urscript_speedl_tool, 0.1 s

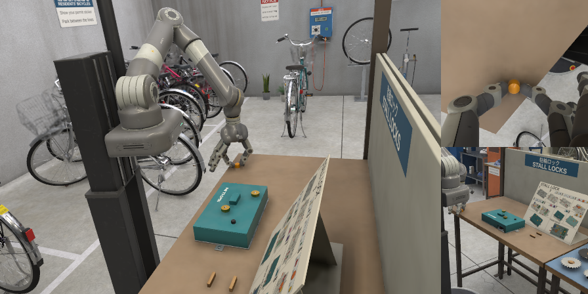R 11 575 1222, 0 100 0, -98 0 -18, 18, tips 0 -23 176, 30 110 168, 0 18 178, -30 107 170. Base. Camera 599, -4 38 93, 99 10 0

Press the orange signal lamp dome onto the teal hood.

speedl(in_tool([-0.001, -0.001, -0.007, 0.00, 0.00, 0.00]), a=5)
rq_move(250)
set_thumb([0.000, 0.000, 0.000])
set_index([0.000, 0.000, 0.000])
set_middle([0.000, 0.000, 0.000])
set_ring([0.000, 0.000, 0.000])
set_base([0.000, 0.000, 0.00])
